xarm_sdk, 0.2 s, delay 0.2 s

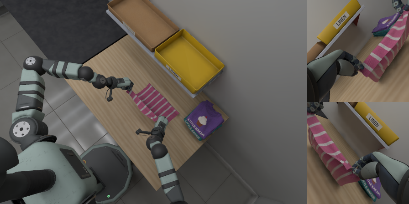R 532 -73 1028, 15 20 -97, 94 27 21, 0, tips 13 38 102, 18 48 105, 3 47 105, -11 43 103. L 531 177 1030, 16 -19 -97, -94 27 -20, 0, tips 12 -48 98, 18 -37 101, 3 -46 104, -10 -41 102. Base. Camera 331 -172 1963, 26 20 -95, 74 -67 6
right.set_servo_cartesian([531.5, -73.4, 1028.2, 168.0, -8.5, 107.6])
right.set_gripper_position(0)
right.move_thumb(12.8, 38.0, 102.1)
right.move_index(18.5, 48.2, 105.1)
right.move_middle(3.0, 46.7, 104.9)
right.move_ring(-10.6, 43.5, 102.6)
left.set_servo_cartesian([530.5, 176.6, 1030.1, -168.2, -7.6, -107.5])
left.set_gripper_position(0)
left.move_thumb(12.3, -48.0, 97.8)
left.move_index(18.0, -36.9, 101.2)
left.move_middle(3.0, -46.4, 103.9)
left.move_ring(-10.1, -41.3, 102.4)
base.move(0.0, 0.0, 0.0)

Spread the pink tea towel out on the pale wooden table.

right.set_servo_cartesian([489.3, -74.5, 992.9, 171.4, -8.6, 107.1])
right.move_thumb(14.5, 44.7, 99.3)
right.move_index(17.0, 41.1, 102.5)
right.move_middle(3.6, 44.9, 104.0)
right.move_ring(-10.6, 43.3, 102.5)
left.set_servo_cartesian([488.9, 176.8, 994.6, -171.6, -7.4, -107.4])
left.move_thumb(15.9, -58.9, 90.8)
left.move_index(16.2, -30.8, 97.8)
left.move_middle(3.9, -39.8, 101.0)
base.move(0.1, -0.1, 0.0)
